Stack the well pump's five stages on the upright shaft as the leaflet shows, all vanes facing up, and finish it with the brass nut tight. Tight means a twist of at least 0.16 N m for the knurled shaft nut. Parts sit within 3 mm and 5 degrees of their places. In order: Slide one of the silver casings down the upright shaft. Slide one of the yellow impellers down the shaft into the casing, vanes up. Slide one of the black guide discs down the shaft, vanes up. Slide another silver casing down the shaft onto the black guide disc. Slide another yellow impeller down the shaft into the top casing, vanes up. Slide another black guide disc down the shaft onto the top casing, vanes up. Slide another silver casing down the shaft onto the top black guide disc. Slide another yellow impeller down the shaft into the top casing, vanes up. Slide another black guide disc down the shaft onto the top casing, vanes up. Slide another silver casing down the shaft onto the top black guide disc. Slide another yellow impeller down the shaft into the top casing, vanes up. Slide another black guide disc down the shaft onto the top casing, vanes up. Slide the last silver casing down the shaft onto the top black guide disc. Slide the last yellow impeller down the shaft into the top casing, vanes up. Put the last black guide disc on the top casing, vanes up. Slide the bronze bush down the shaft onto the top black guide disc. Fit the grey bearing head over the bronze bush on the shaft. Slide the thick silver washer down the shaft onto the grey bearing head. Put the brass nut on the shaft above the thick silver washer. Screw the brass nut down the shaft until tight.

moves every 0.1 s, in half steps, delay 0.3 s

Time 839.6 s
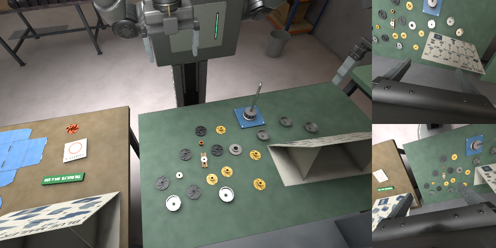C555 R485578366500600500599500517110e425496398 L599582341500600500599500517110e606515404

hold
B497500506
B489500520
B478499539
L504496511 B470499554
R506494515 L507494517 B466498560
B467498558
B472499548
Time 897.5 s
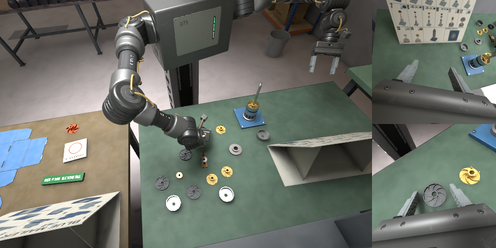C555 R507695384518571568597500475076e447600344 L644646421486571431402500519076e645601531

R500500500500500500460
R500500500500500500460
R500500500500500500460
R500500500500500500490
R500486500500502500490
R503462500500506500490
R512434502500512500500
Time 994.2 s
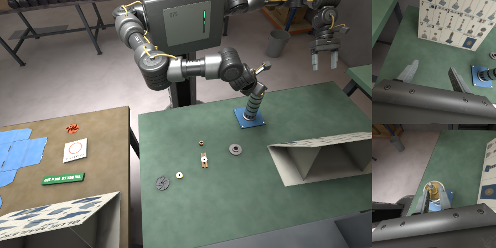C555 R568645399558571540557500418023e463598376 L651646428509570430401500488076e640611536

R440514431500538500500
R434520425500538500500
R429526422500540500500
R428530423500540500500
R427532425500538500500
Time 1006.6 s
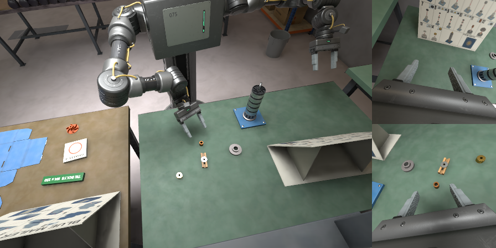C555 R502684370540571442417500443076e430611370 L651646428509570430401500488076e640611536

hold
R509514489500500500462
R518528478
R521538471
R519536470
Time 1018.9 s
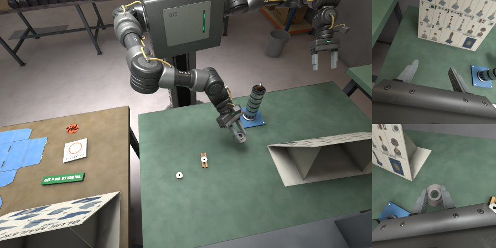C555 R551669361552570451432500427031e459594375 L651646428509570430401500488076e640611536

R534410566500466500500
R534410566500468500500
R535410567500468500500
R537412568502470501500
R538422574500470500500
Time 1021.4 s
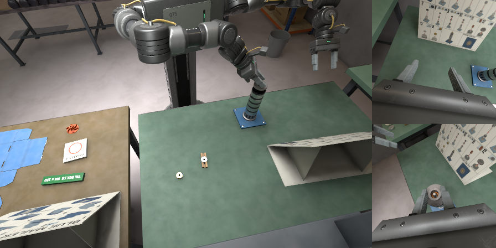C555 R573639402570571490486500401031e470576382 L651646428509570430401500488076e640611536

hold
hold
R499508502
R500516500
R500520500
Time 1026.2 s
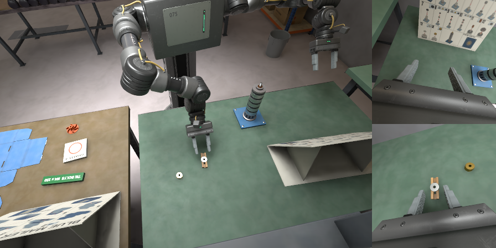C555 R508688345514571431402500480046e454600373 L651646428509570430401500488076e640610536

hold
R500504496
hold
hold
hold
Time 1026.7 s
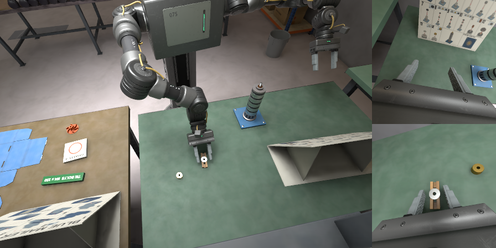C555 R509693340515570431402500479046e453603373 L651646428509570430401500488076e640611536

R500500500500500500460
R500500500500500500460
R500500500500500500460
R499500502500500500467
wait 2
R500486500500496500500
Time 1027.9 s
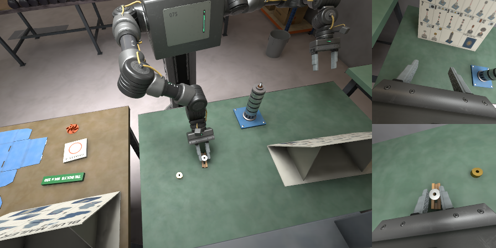C555 R510687341519570431404500474027e450598372 L651646428509570430401500488076e640611536

R561428557501462498500
R566430563500462500500
R570432568500462500500
R572434569500462500500
R572434569500462500500e515452514
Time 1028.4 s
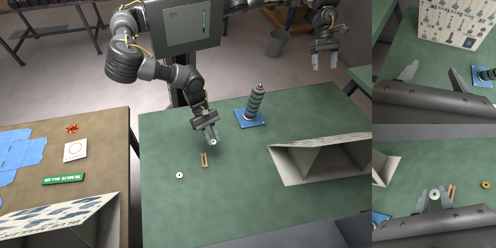C555 R522668353539571441417500445027e447582373 L651646428509570430401500488076e640611536

R572434569500462500500e518454516
R572434569501462498500e518458516
R571436571501464498500
R570434568500464500500
R569434570500464500500
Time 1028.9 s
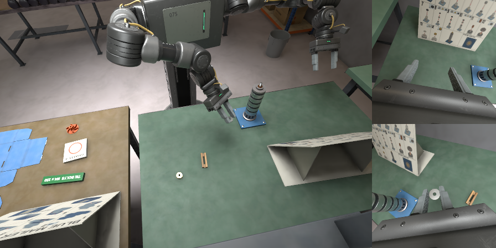C555 R540651370556571457439500421027e452571376 L651646428509570430401500488076e640611536

R572436569500466500500
R571440571501468498500
R573452572500468500500
R574470573500466500500e548490525
R565494565500470500500
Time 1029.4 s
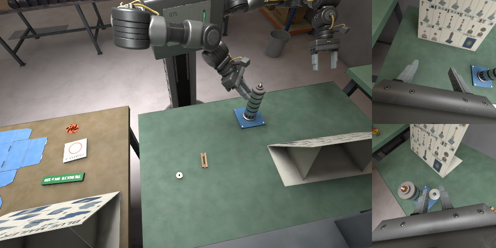C555 R558635388566571475465500406027e459563382 L651646428509570430401500488076e640610536

R545518545501480498500
R524526525501490498500
R509516508501496498500
hold
R497500501
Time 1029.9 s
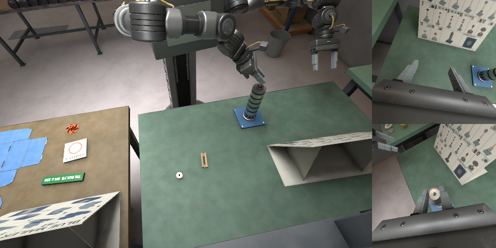C555 R572635401570571489485500401027e469565385 L651646428509570430401500488076e640611536

hold
hold
R501502498
R503504499
R503510502
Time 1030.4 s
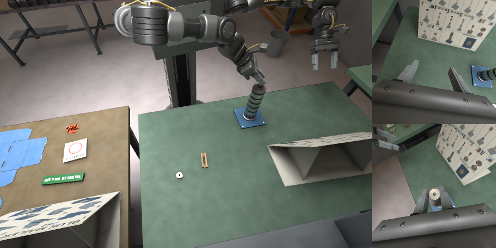C555 R572635402570571490486500401027e469565385 L651646428509570430401500488076e640611536

R501514503
R500514500
R500514500
R500518500
R499520502
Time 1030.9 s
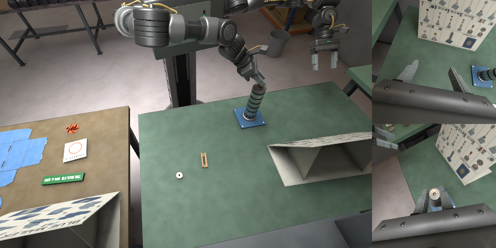C555 R573638402570571490486500401027e470567385 L651646428509570430401500488076e640611536

R500514500
hold
hold
R497500501500500500520
hold
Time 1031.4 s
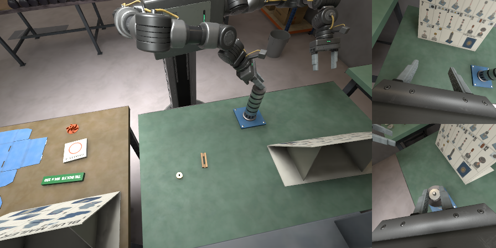C555 R573641402570570490486500401027e471570384 L651646428509570430401500488076e640611536

hold
R500500500
R498496499
R483480501500502500500
R463462498500506500500
R434460484500512500500
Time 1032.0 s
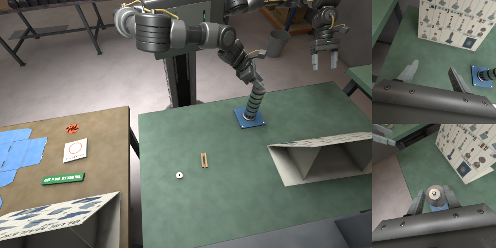C555 R572641402570570490486500401047e471570384 L651646428509570430401500488076e640611536

R413474466500518500500e433460486
R404500449500520500500
R405522440500518500500
R412538437502516501500
R412544433499516502500
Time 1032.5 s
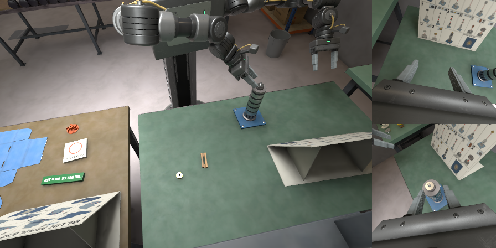C555 R559634398569570483476500403047e457562381 L651646428509570429401500488076e640610536

R417546433499516502500e422532474
R417546433500514500500e415536477
R417546433500514500500
R417546433500514500500
R416548435500514500500
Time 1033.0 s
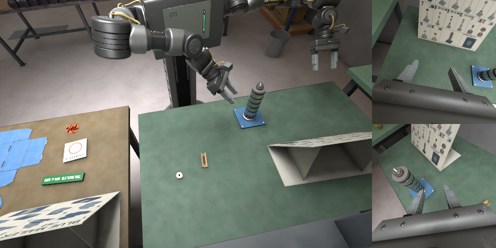C555 R537644382566571474463500407047e437570374 L651646428509570430401500488076e640611536

R416546435500514500500
R414548434500514500500e415544500
R417546433500514500500
R419548434500514500500
R417548433500514500500
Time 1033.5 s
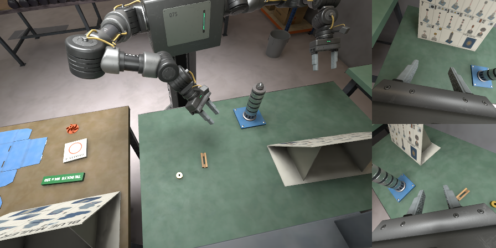C555 R516656365562571466452500412047e415582372 L651646428509570430401500488076e640611536

R416548435500514500500
R416546435500514500500e433534519
R419548434500512500500e443530519
R420550433500514500500
R425554436500514500500
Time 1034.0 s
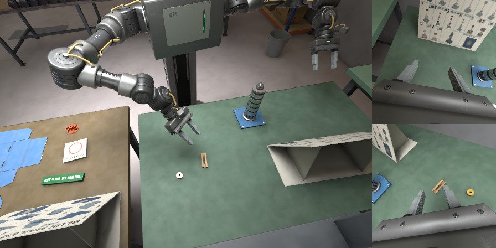C555 R495668348558571459442500419047e395592375 L651646428509570430401500488076e640610536

R431556440500514500500
R453554454500512500500
R477546469498510499500
R495528485
R500512496499504502500
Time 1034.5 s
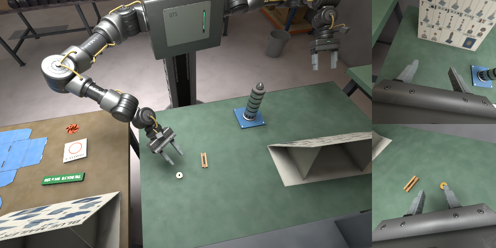C555 R476681332553571453433501426047e386601379 L651646428509570430401500488076e640611536

R502500501
R501498503500500500500
hold
hold
R511514490
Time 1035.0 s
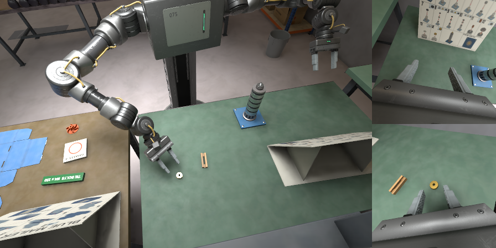C555 R475686330550571451430500429047e387604379 L651646428509570430401500488076e640611536

R522528481
R528538475
R526538474e543518485
R521532478e539516487
R515522484e526516493
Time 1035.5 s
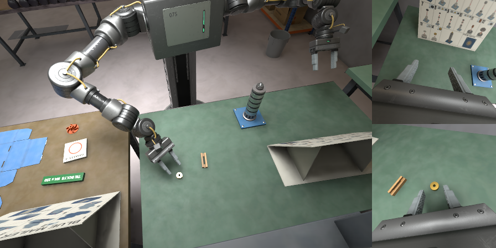C555 R478689327551571451430500428047e392607377 L651646428509570430401500488076e640611536

R509512494
R504504498
hold
hold
R500500500500500500460
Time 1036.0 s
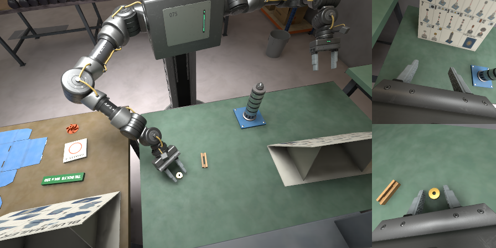C555 R482696323551571451430500428047e398610375 L651646428509570430401500488076e640610536

R500500500500500500460
R500500500500500500460
R500500500500500500462
hold
hold
R501484503500496500500
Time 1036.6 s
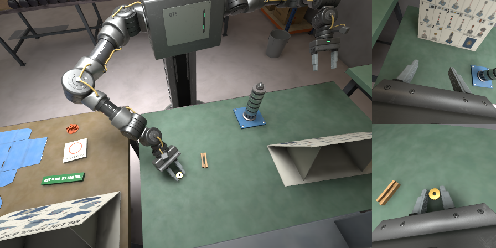C555 R482696323551571451430500428027e398610375 L651646428509570430401500488076e640610536

R502458504500490500500
R516432512500482500500
R534418529500470500500
R553418548500464500500
R565424558500464500500e519444493
R575432564500466500500
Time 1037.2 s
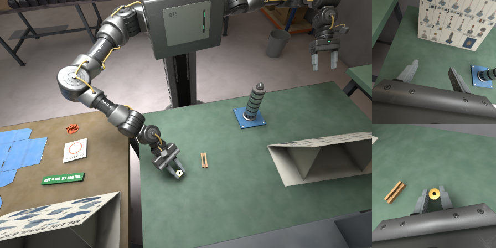C555 R484686325555571455437500422027e395603375 L651646428509570430401500488076e640610536

R580438567500466500500
R583440571500468500500
R580444572502468501500
R580444572500470500500
R581444570500470500500e559458492
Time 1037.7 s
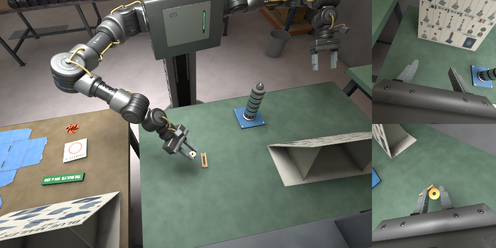C555 R502669340566571474463500407027e402591373 L651646428509570430401500488076e640611536

R583444571500470500500
R582444573500468500500
R580446572500470500500
R579444569501470498500
R579444569501472498500
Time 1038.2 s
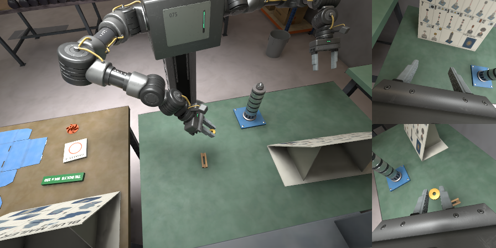C555 R522655358570571492488500401027e417581372 L651646428509570430401500488076e640611536

R580444572500472500500e575460509
R580444572500474500500e577458513
R580446572500474500500
R581448570500474500500
R581452570500474500500
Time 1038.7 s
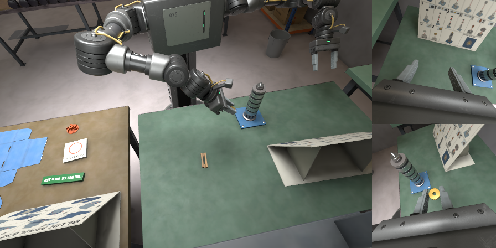C555 R542641376570571509514500401027e435572373 L651646428509570430401500488076e640611536

R582462573501472498500
R583476574501472498500
R571496564500476500500
R549518545500482500500
R526526523499488497500
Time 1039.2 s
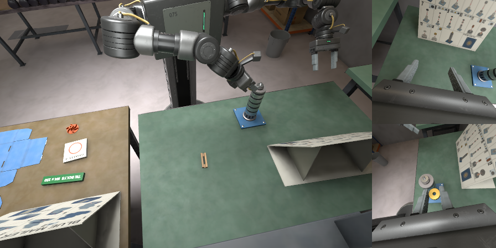C555 R562630394566571526536500407027e456568379 L651646428509570430401500488076e640610536

R509518508
hold
hold
hold
R502506504
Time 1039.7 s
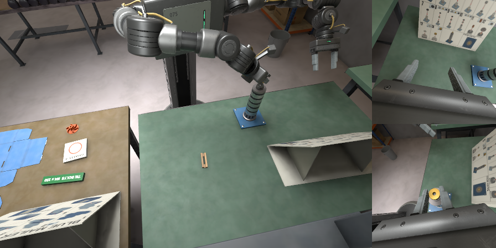C555 R572633402563570533547500412027e465571381 L651646428509570430401500488076e640610536

R504512505
R504516505
R501514503
R499514502
R498514499
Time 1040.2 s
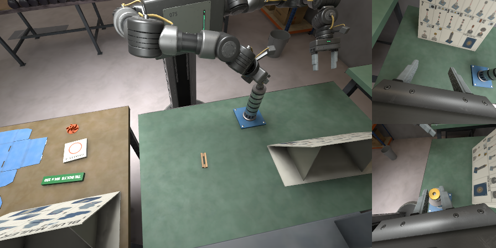C555 R572635403563570533547500412027e466572381 L651646428509570430401500488076e640611536

R498510499
hold
R500500500499500502500
hold
hold
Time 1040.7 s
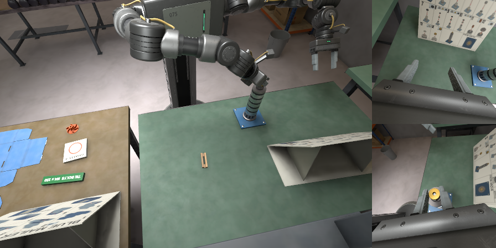C555 R572638403563570533547500412027e466574381 L651646428509570430401500488076e640610536

R500500500500500500517 L500500500500500500470
hold
hold
hold
hold
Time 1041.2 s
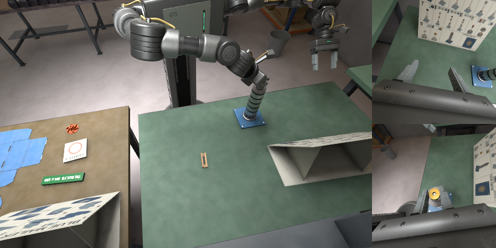C555 R572638403562571533547500412037e466573381 L651646428509570430401500488065e640610536

hold
R489488495500502500500 L493498493506494502500
R473468487500504500500 L480494483517484503500
R448454474500508500500e441460489 L461488464526476504500
R420452461500512500500e415458484 L437482446528472504500
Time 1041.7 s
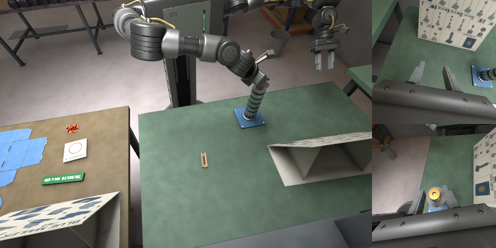C555 R572637403562571533547500412044e466573381 L651646428509571431401500486046e641609535

R400462456501514498500e394466480 L421478434527470505500
R391474455501514498500 L414476434525472509500
R390484457502514501500 L409476435524474511500
R389490458501512503500 L407474441524474511500e456386342
R388494460500510500500 L400474449523474512500e440398351
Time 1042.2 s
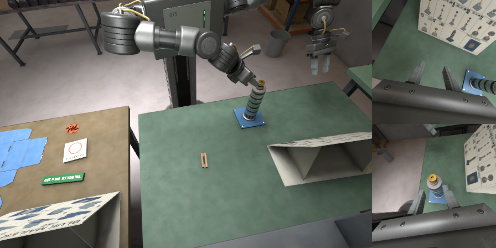C555 R553628394566570526537499407044e444565377 L636642415519585451407500464046e646580504

R385496461500510500500 L393472456523472512500e429410365
R384498467500510500500 L386472463522472514500e420414383
R385500472502508501500 L386474475521474516500e417426403
R385502477502508501500 L385474487521476516500e424444421
R385500479499510502500 L383474494518476516500e426450434
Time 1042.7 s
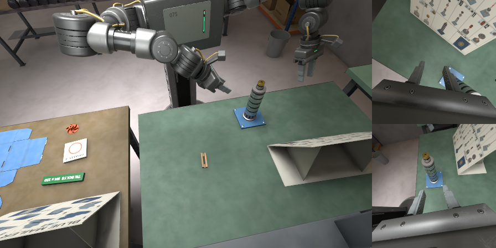C555 R524626384568570519528500404044e415564377 L610636402518595473417500444046e631556469

R384500486499510502500 L381476501518476516500e427452444
R380502491499510502500 L381480508517476518500e435462454
R381502498502510501500 L396494510517476518500
R380502502502510501500 L425512510514478519500
R384502507502508501500 L459520505510484514500
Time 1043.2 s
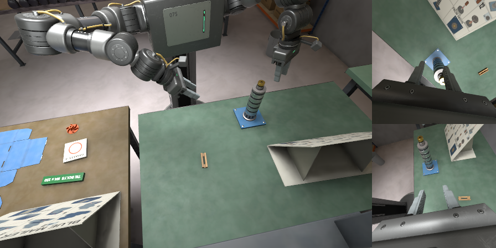C555 R495626379570571514520500402044e386567385 L581630401509599492431500428046e612543453

R387502511499508502500e396530579 L486514503
R386500515499508502500e402536584 L497504501501498503500
R383500521500510500500e409546591
R380502521502510501500
R382502522502510501500
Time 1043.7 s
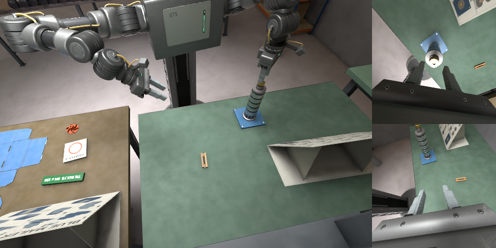C555 R466627381570571508511499401044e359575404 L571632402500600500440500420046e609545447

R385502522501508503500
R385502522501508503500
R383500521501508503500
R382500518500510500500
R394500514500508500500
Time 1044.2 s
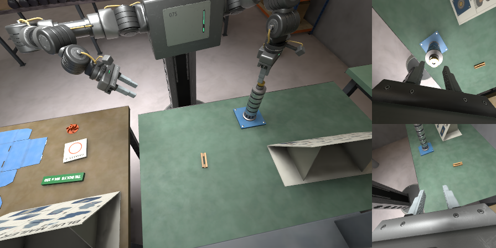C555 R436627387571570502503500400044e341592427 L570632402500600500440500420046e610545447

R416502509502506501500
R438500504
R448500503501504503500
R447500502e494492532 L502500501
R441500503501504503500e490472539
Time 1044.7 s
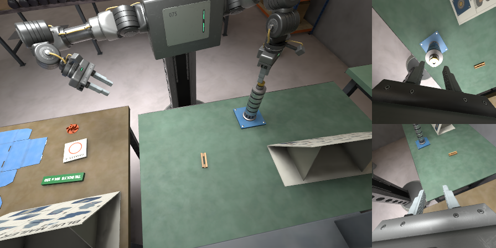C555 R413628390571570498497500400044e336605442 L570632402500600500440500420046e610545447

R437500503501504503500e490462541
R437498503500504500500e493466541
R431500501500506500500e493458545
R415502503502506501500e497446543
R402502502501508503500e499438539
